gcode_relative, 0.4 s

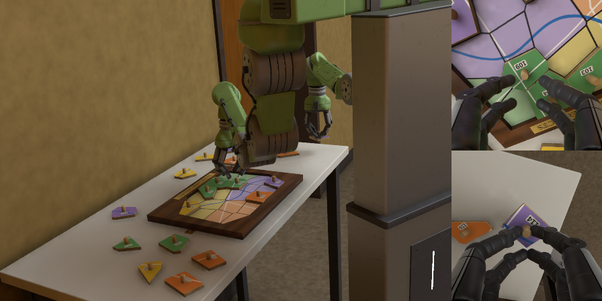R 595 -343 81, 1 0 -100, -72 -70 -1, 7, tips 18 -12 146, 18 12 147, -18 6 146, -18 -5 146. L 557 55 55, 0 2 -100, 0 100 2, 30, tips 18 23 146, 18 -23 147, -18 -22 146, -18 22 146. Base. Camera -784 803 657, 83 -45 -32, -51 -86 -10

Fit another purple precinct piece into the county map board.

T1 G91 G1 X-26.2 Y103.7 Z0.8 A-0.2 B0.1 C-15.5 S0.0
T2 G91 G1 X15.3 Y70.7 Z11.8 A0.0 B0.0 C0.0 S29.7
